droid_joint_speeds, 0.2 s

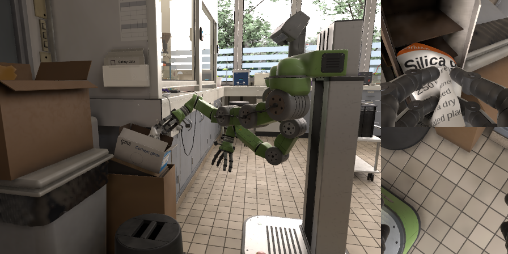R joints 32 -33 47 106 140 152 151, 369 -272 502, 24 27 -93, 57 -81 -9, 126, tips 18 -74 147, 18 74 147, -18 74 147, -18 -74 147. L joints -47 70 2 34 -17 -114 -15, 681 -140 736, 66 49 -57, -21 85 48, 10, tips 18 13 146, 18 -13 147, -18 -13 146, -18 13 147. Torso joints 325. Camera 203 1140 993, 24 -96 -18, -97 -24 -1

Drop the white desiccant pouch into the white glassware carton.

[0.00, 0.00, 0.00, 0.00, 0.00, 0.00, 0.00, 0.00, 0.000, 0.000, 0.000, 0.000, 0.000, 0.000, 0.000, 0.000, 0.000, 0.000, 0.000, 0.000, -0.01, 0.20, -0.12, -0.22, 0.06, -0.09, 0.69, 0.92, 0.000, 0.000, 0.000, 0.000, 0.000, 0.000, 0.000, 0.000, 0.000, 0.000, 0.000, 0.000, -0.001]
